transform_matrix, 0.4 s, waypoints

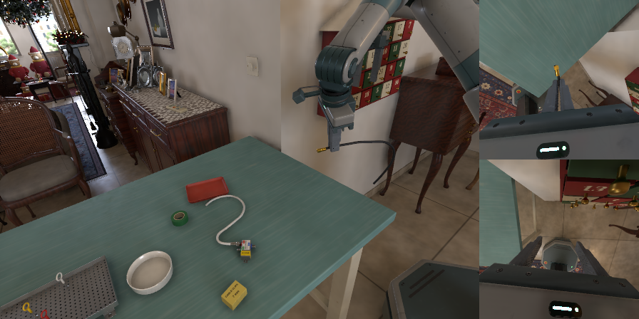R 592 101 295, 0 1 -100, 2 -100 -1, 87. L 390 454 215, 19 -30 -94, 87 -39 30, 6. Camera -71 964 580, 78 -35 -51, -46 -88 -9
right matrix: 1.000 0.020 -0.004 0.592 0.020 -1.000 0.012 0.101 -0.004 -0.012 -1.000 0.295; gripper: 0.087
left matrix: 0.458 0.868 0.194 0.390 0.871 -0.393 -0.296 0.454 -0.181 0.305 -0.935 0.215; gripper: 0.006

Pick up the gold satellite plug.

right matrix: 0.956 0.262 -0.132 0.543 0.286 -0.932 0.224 0.175 -0.064 -0.252 -0.966 0.310; gripper: 0.029
left matrix: 0.756 0.574 0.313 0.422 0.646 -0.583 -0.493 0.340 -0.100 0.575 -0.812 0.245; gripper: 0.000
